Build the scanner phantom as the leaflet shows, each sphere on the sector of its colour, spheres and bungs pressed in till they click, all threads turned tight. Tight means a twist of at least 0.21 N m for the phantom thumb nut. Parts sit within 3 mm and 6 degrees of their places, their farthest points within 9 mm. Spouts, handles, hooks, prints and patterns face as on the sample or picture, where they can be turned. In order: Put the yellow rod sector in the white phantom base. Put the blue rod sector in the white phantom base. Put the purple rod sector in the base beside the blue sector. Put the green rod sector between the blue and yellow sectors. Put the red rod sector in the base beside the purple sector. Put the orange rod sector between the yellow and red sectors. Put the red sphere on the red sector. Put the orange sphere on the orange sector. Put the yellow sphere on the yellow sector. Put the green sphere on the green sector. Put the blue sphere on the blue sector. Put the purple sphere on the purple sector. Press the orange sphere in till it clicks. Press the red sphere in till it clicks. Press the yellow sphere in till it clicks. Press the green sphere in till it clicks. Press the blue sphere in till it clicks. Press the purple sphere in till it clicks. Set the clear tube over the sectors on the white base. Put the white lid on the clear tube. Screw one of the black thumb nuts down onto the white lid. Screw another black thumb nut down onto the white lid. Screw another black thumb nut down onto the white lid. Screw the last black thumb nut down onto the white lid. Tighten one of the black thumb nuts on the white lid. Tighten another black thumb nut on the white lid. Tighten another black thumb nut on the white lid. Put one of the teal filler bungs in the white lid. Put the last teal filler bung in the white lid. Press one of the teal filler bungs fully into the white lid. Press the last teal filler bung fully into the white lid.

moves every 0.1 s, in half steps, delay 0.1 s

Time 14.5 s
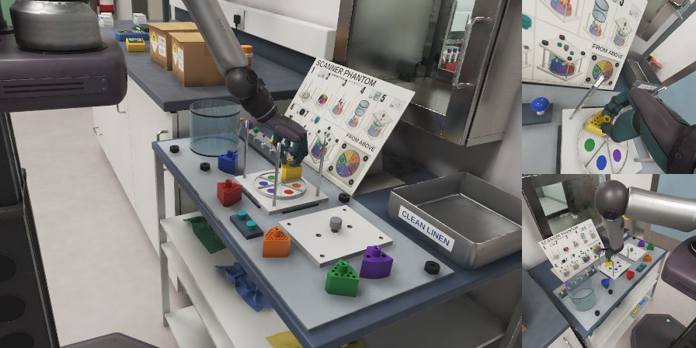C526 R527615504507600506599494490008t515534624i524558625m506555625r490543556l478541551e450493519

R500498498t500499500i500500499m500499500
Rt500498500i500502500m500502500
Rt500496500i500504500m500504500
Ri500504500m500504500
Rm500503500
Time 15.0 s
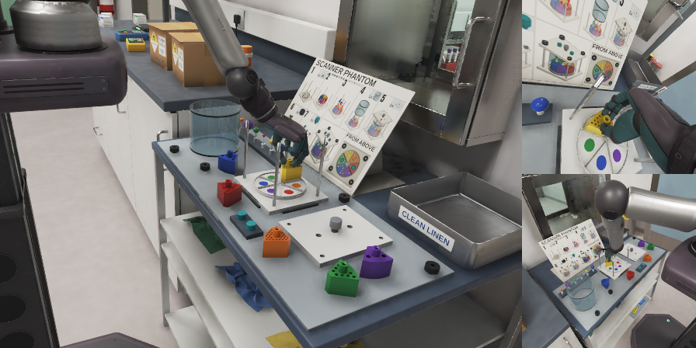C526 R527615504507600506599494490015t515530624i524561625m506558625r490543556l478541551e450493519

hold
Rt500501500i500501500m500504500r500499502l500499502
Rr500498506l501498505
R499494496t500499500i500502500m500505500r500499505l500499504
R499476496i500502500
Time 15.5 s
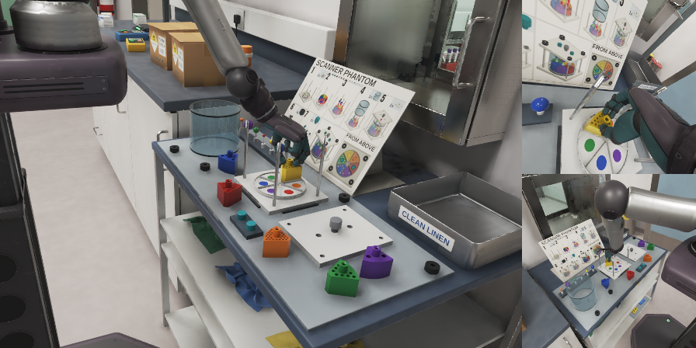C526 R527615504507600506599494490018t515530624i524563625m506563625r490541560l478540555e450492519

R498452498r500500502l500500502
R498420498r500500502
R492398502500496500500r500500502
R468398513498484500500r500500502l501500502
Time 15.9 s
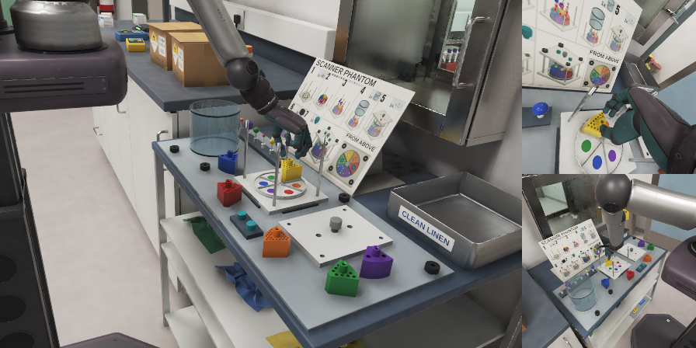C526 R527605504507600506599493490022t515529624i524565625m506566625r490541563l478540557e448481516

R440416526498468500500r500500502
R411454540496454501500e445440484
R394488548496446499500r500499501l500499501e444470498
R383512555496440499500e445494510
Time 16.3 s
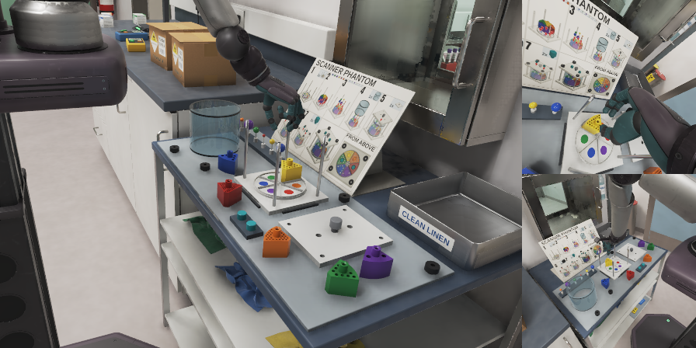C526 R516592510506600506599494511022t515529624i524565625m506566625r490541565l479540559e439468512

R383520555496438499500r500499501e451504511
R390532549496438501500e459518517
R403544542496438501500
R429560530498444500500
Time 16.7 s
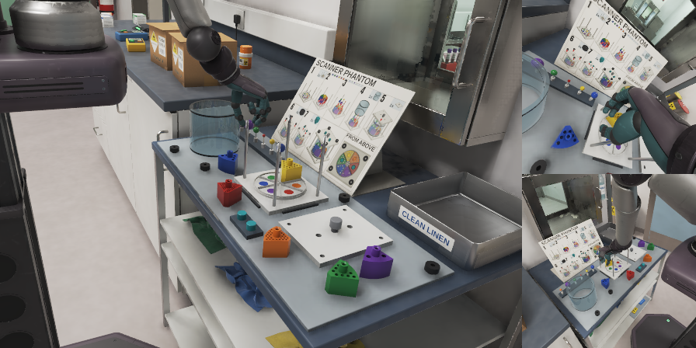C526 R496597519505600504588494547022t515529624i524565625m506566625r490540566l478539560e431471515

R459568517500452498500
R481564506500466498500
R494548499500476500500
R498528498
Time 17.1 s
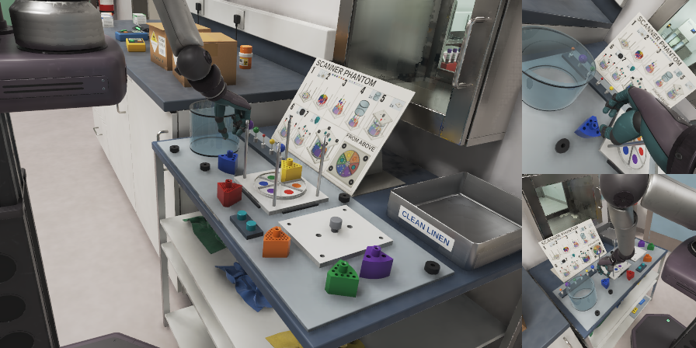C526 R488608522504600504572494570022t515529624i524565625m506566625r490540566l478539560e434482520

hold
hold
hold
hold
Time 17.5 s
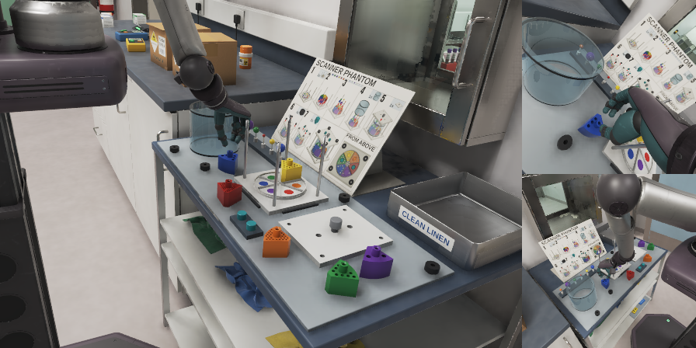C526 R488611523504600505569494572022t515529624i524565625m506566625r490540566l478539560e435484520

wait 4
R499516496e492524510
R501536496e497542515
R499546496
R499544496
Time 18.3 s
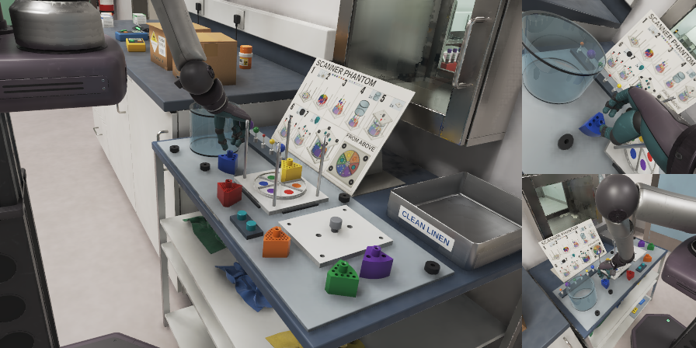C526 R488616522504600505569494572022t515529624i524565625m506566625r490540566l478539560e435489522

R499528496
hold
hold
hold
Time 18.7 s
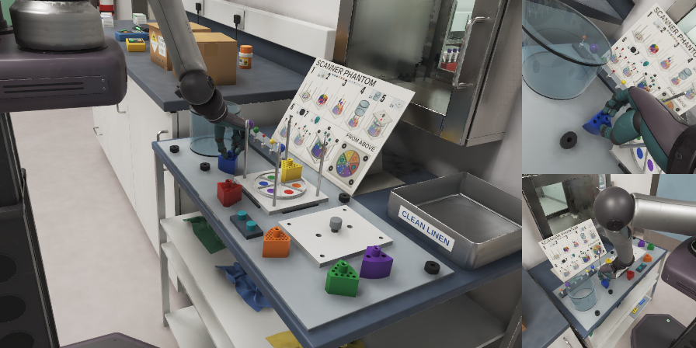C526 R488619522504600505569494572022t515529624i524565625m506566625r490540566l478539560e436493523

hold
Rt500503500i500496500m500496500
hold
Rt500503500i500496500m500496500
Rt500503500i500495500m500496500
Rt500503500m500496500
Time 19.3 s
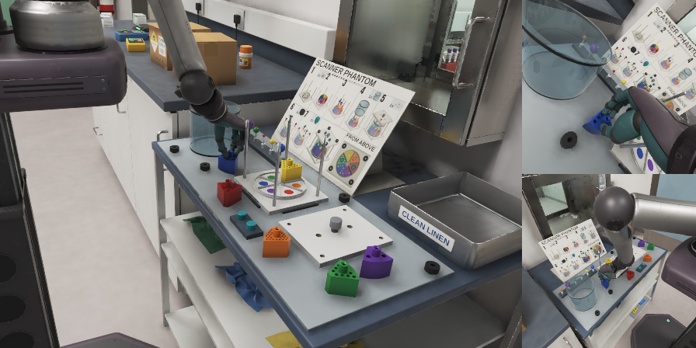C526 R488619522504600505569494572015t515531624i524561625m506561625r490540566l478539560e436493523

Rt500503500i500495500m500496500
Rt500501500i499500500m500496500
Ri499499500m500501500
R500500498t500506499i499497499m500499499r500500499l501501499
Rt501510497i499494498m500497498r500500497l501500497
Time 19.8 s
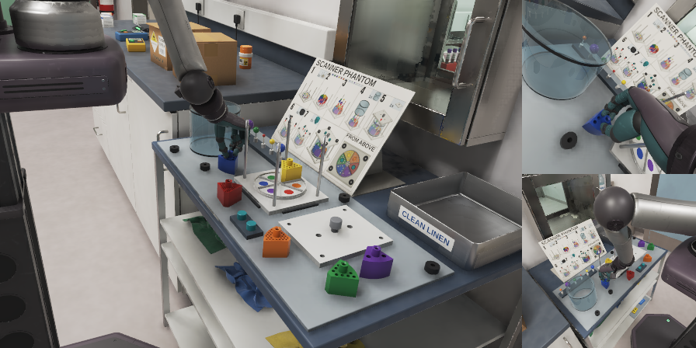C526 R488619522504600505569494572011t515533624i523558626m506558625r490540566l479539559e436493523

R500488498t501511497m500495498l501500497
R500470498t501511497i499493498m500495498r500500497l501500497
R500442498500506498500r500500497l501501497
R499416496500514500500r500500497
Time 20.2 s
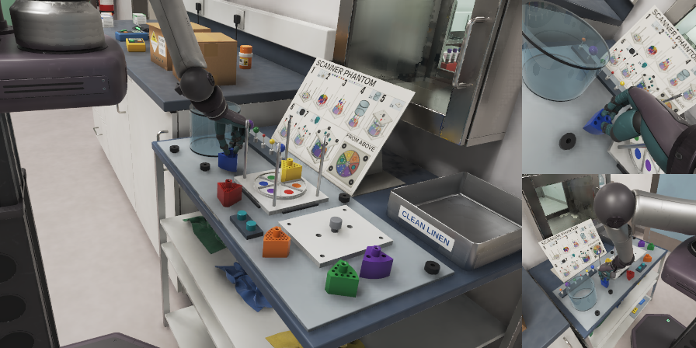C526 R488615522504600504570494572008t514534624i524557626m507557625r490540562l479539555e435488522

R500396498500520500500r500500497l500500498e463392463
R500384498500526500500r500501497l500500498e454380451
R499378496500528500500e448378440
R503374493500530500500e447378428
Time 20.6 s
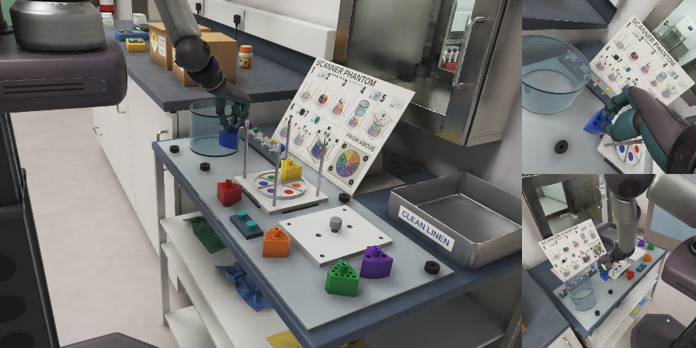C526 R488595522505600504579494561008t514534624i524556626m507557625r490540558l479540553e428468514

R512380481500532500500t502510497r500501498l500501499
R525388466500536500500
R543406445500538500500
R558428428500538500500t503510497r499501499l500501499
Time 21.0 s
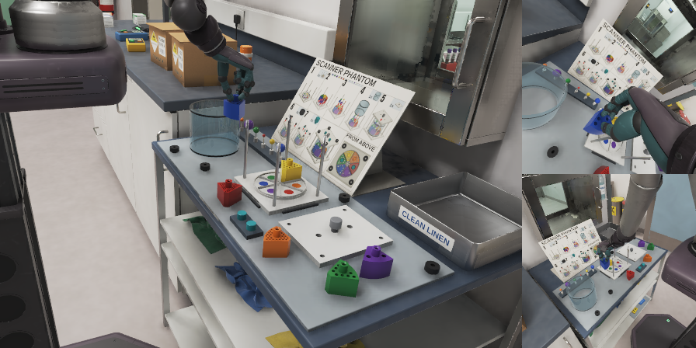C526 R493575517505600503590494542008t514534624i524556626m507557625r490541557l479541552e422450500

R569456415500538500500
R574482408500540500500
R571518414500540500500
R560556427500542500500
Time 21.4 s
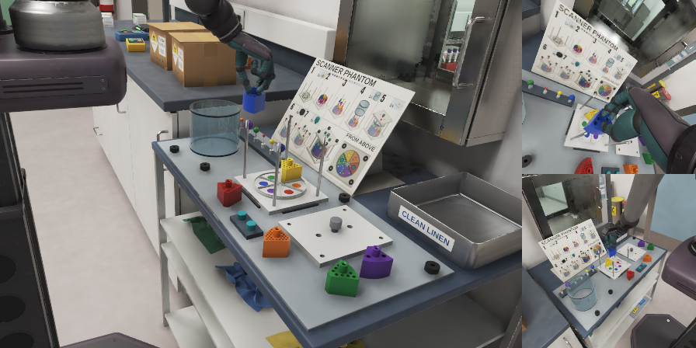C526 R505571502506600502598494519008t515534624i524556626m507557625r490542556l478542551e429447496

R540588450500540500500
R520608471500536500500
R507612486500530498500
R501604494500526498500e500622574
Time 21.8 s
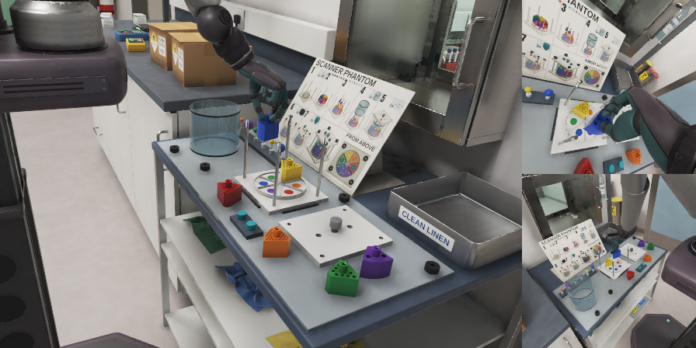C526 R511589496506600500600494496008t515534624i524557626m507557625r490542556l478542551e435465511

R499586496500520500500e492602557
R500564498500514500500e492576539
R500540498500510500500
Rt502509497i499495498m499497499r500501499
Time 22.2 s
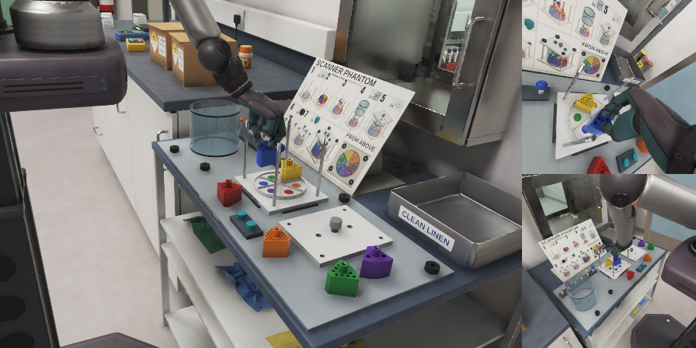C526 R511602496506600500599494486008t515534624i524557626m507557625r490542556l478542551e434480519

Rt502507498i499496498
Rr500501500
R499498496
Rm500498499
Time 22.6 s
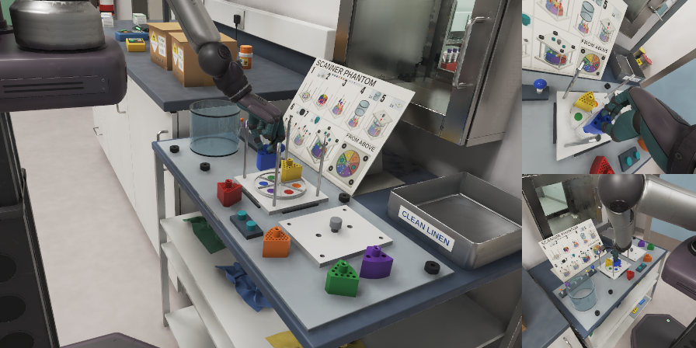C526 R511602496506600500599494485008t515535624i524557625m506557625r490543556l478542551e434481520

hold
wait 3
R498502498500508500500
R498504498500514500500
R498514500500516500500
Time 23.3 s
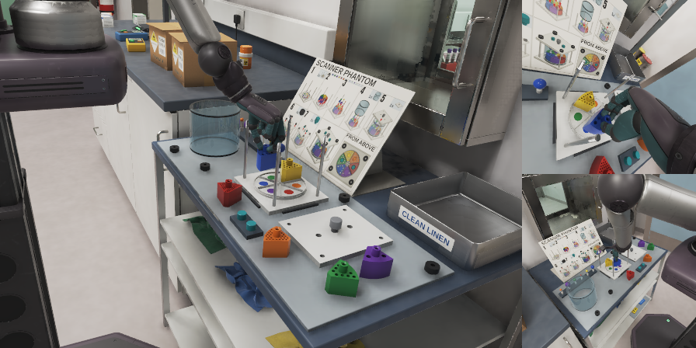C526 R511603496506600499598494482008t515535624i524557625m506557625r490543556l478542551e433482520

R498522500500514500500
R498538498500510500500
R499546496
R500544498
